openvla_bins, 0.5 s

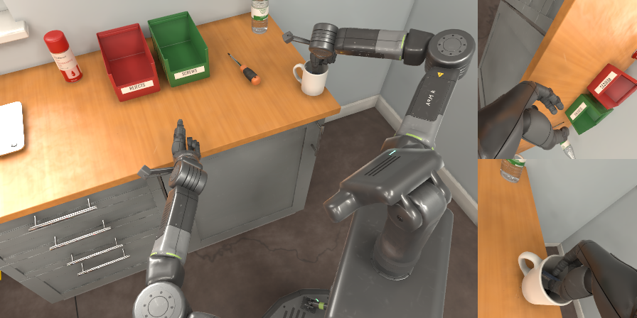R 250 -287 1223, 2 59 80, 32 -77 56, 1, tips 15 36 125, 16 59 126, 6 44 65, -10 43 57, -22 41 52. L -164 -85 1046, -8 -91 42, 15 -42 -89, 30, tips 15 -24 124, 24 -69 125, 6 -69 126, -10 -40 66, -22 -39 60. Camera 902, -3 -59 -81

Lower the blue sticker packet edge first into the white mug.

128 127 127 128 128 128 11 128 127 128 128 128 128 128 126 131 128 128 130 128 127 130 128 128 128 128 128 128 79 128 128 128 128 128 128 128 128 128 128 128 128 128 128 128
